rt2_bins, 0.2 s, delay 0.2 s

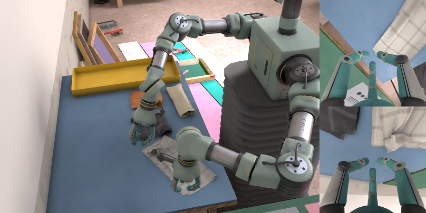R 613 104 66, 32 21 -92, -9 98 19, 22, tips 0 -19 146, 16 10 147, -17 10 147. L 481 346 65, 6 -14 -99, -1 -99 14, 23, tips 0 20 146, 17 -9 147, -17 -10 147. Base. Camera 609 1028 961, -8 -78 -62, -99 14 -5

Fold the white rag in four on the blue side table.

0 128 128 128 128 128 128 215 128 128 128 128 128 128 128 128 128 128 128 128 128 128 128 215 128 128 128 128 128 128 128 128 128 128 128 128
